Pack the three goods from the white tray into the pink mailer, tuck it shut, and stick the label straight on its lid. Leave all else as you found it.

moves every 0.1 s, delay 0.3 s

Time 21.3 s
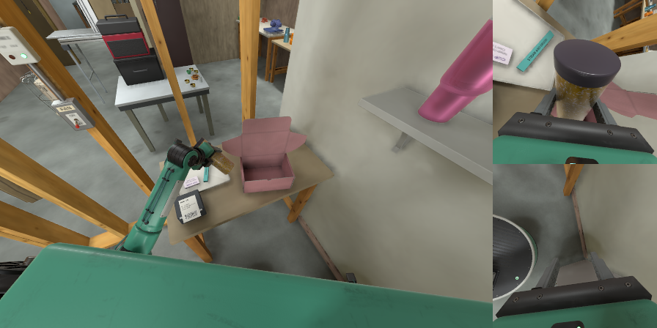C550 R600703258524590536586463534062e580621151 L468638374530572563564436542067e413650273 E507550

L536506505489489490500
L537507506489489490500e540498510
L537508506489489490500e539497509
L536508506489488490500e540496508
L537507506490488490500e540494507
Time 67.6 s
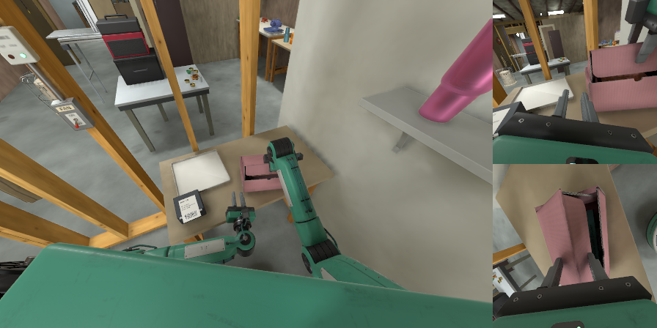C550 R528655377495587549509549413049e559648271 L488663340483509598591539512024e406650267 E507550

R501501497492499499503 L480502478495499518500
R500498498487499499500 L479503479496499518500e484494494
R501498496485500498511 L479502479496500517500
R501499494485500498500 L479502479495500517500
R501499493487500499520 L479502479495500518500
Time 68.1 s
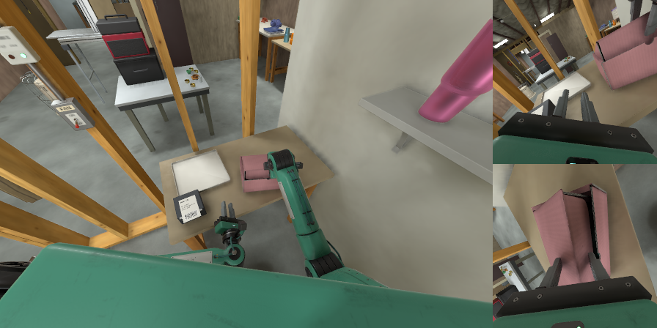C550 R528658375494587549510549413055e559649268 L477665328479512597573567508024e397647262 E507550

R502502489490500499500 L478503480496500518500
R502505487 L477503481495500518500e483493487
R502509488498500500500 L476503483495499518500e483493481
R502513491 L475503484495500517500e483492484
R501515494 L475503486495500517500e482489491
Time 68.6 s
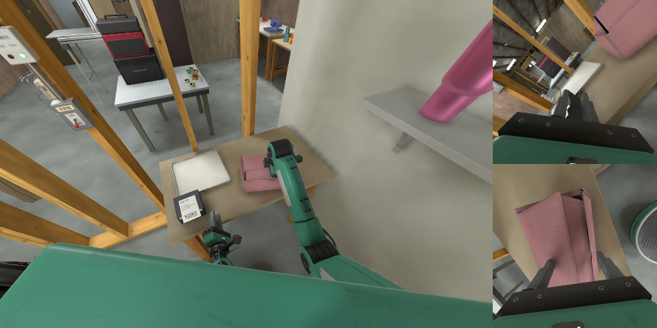C550 R529659371497595531510531405084e557646273 L465667318476513596548588500024e387643256 E507550

R501516496 L475504488495500517500
R501515496 L476504489495500517500e484489489
R501514497 L478503489495500515500e486491483
R501511498 L484502492497500511500e490493487
R501508498 L490501494498500507500e493495495
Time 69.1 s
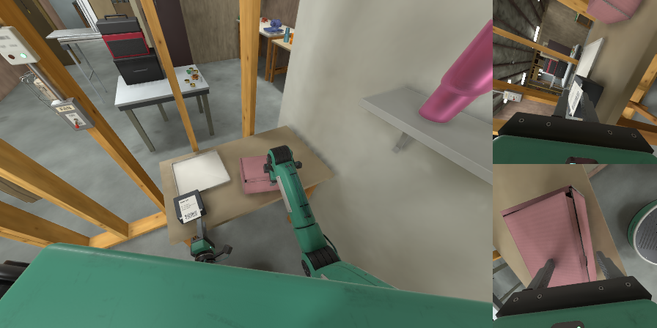C550 R529666369497595530510530405084e558649270 L451670311472514595518598491024e378638250 E507550

R501507498 L495500497
R501506498
hold
hold
hold
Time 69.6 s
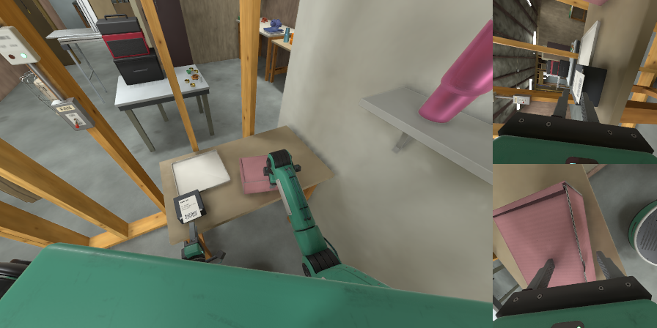C550 R529670369496595531510531405084e558649268 L446670309470514594506599487024e374635246 E507550

R501496498 L498506505503500502500
R502487499499498499500e504497508 L496511510506501503500
R503480501501493499500e510496509 L494511514506501503500
R505480502503487500500 L493508515505501502500
R507485503503484500500 L493505515503500502500
R508491503504483499500 L494501514502500501476
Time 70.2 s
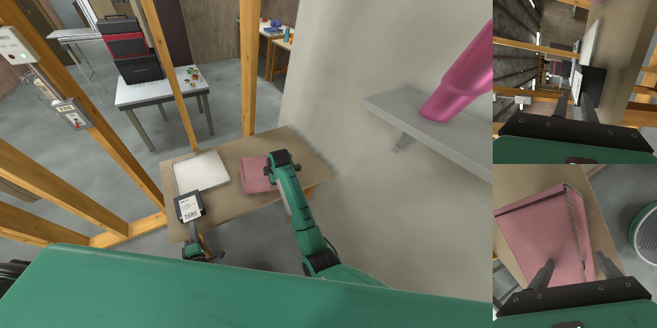C550 R529666369497595531513531406084e560649270 L445673312471508595504600493024e375636248 E507550

R507494503504483499500 L497499508
R506496502504485499500
R504496501503489500500
R503497501502492500500
hold
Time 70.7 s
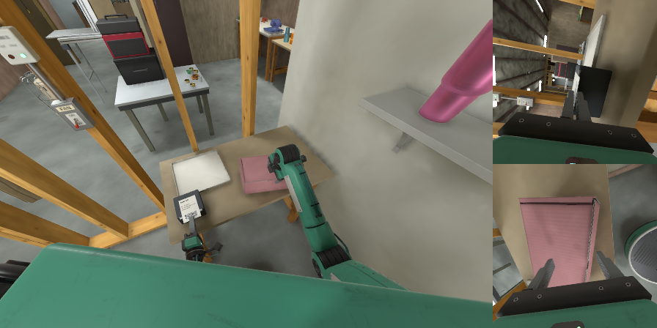C550 R532661370489593535540536416084e569648271 L442675318471503596502600497000e375635250 E507550

hold
hold
hold
R502498499501497500460 L501491497
R504498500502493499460 L502482495
R505497501503489499460 L503471493
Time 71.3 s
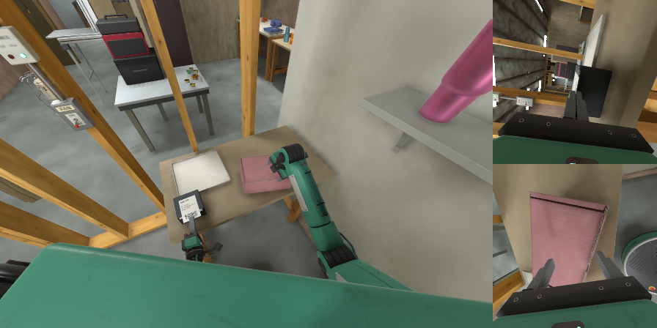C550 R533660371486592536548538421084e570648271 L442675318471503596502600497000e375635250 E507550

R506496502504486499460 L506465494e493494503
R507496503505483498464 L517467501500502500500e501500508
R508496504506482498500 L529473509500503500500e513510512
R508496504506482498500 L540479516500503500500e524518515
R508496503505482498500 L546484521501504501500
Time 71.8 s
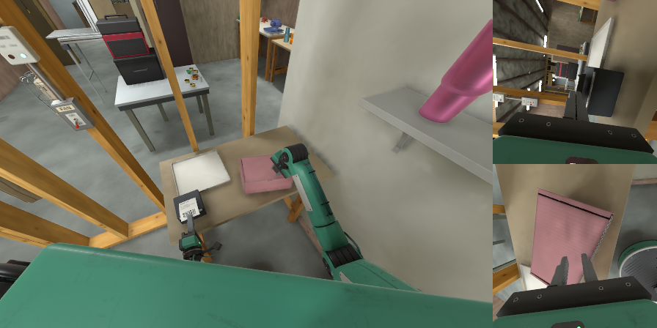C550 R535659372481591538562541433005e577646272 L443663317471504596502600496000e372633251 E507550

R508496503505481498500 L549486522501505500500
R507496503505481498500 L548487522500505500500
R507495502506482498500 L548488523500504500500e537516523
R507495502506482498500 L547489525500504500500e538513525
R507495503506482498500 L546492527500505500500e537510525
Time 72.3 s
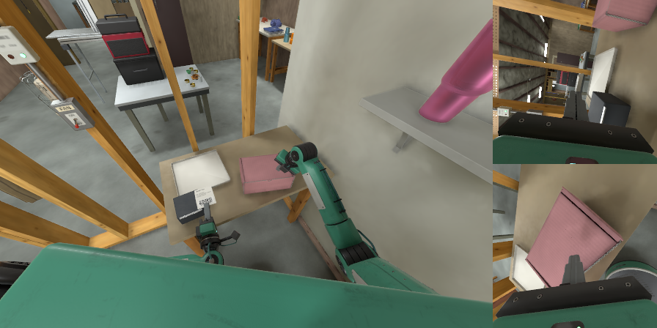C550 R539657375472588539582543462000e587644273 L465654327478504597502600497000e388643259 E507550

R507496503506482498500 L545495529500505500500e536508524
R507496502506482498500 L543498532500505500500e535505525
R507496502506482498500 L541500534500505500500e534503525
R507495503507482498500 L540502535500505500500e534500525
R506495503508482498500 L540503535500505500500e534498524
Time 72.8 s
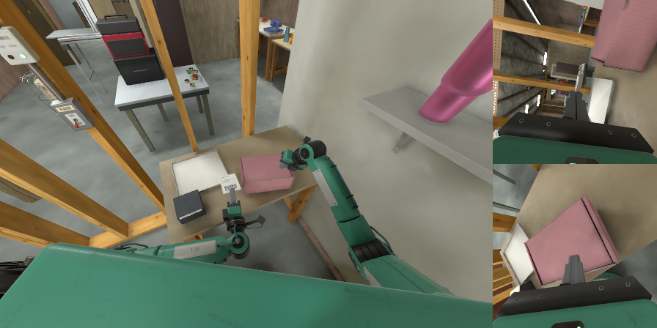C550 R542655376463585538591541496000e595640274 L490650341485503599501600497000e408649272 E507550

R507495503508483498500 L540503535499505499500e534496524
R507495502508483499500 L539503534499505499500
R507495503508483499500 L537502532500505500500
R506495503509483499500 L533502528500504500500
R506495502509483499500 L524502521500503500500
